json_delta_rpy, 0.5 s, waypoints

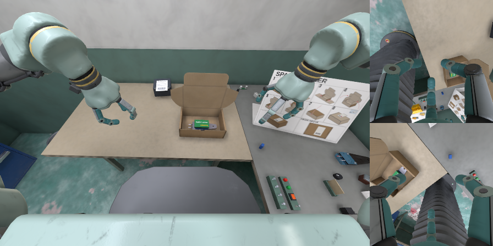R 420 -313 258, 4 10 -99, -96 -26 -6, 110, tips 0 -65 147, 53 31 147, -54 31 147. L 392 212 270, 13 -13 -98, 96 26 9, 46, tips 0 31 146, 27 -16 146, -27 -16 146. Base. Head 0 52. Camera 100 -1 602, 61 0 -79, 0 -100 0

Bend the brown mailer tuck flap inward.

{"right": {"position": {"x": 75.8, "y": -1.8, "z": -13.5}, "rotation": {"roll": 6.0, "pitch": -5.7, "yaw": 19.6}, "grip": 0.51, "thumb": {"thumb_x": 0.0, "thumb_y": 14.2, "thumb_z": 0.0}, "index": {"index_x": -19.0, "index_y": -11.5, "index_z": 0.0}, "middle": {"middle_x": 19.8, "middle_y": -11.4, "middle_z": 0.0}}, "left": {"position": {"x": -3.0, "y": -50.8, "z": 11.4}, "rotation": {"roll": -7.3, "pitch": -11.9, "yaw": -17.2}, "thumb": {"thumb_x": 0.0, "thumb_y": -1.1, "thumb_z": 0.7}, "index": {"index_x": -0.4, "index_y": 0.3, "index_z": 1.5}, "middle": {"middle_x": 0.4, "middle_y": 0.3, "middle_z": 1.5}}, "base": {"forward": 0.0, "left": -0.1, "turn_left": 0.0}}
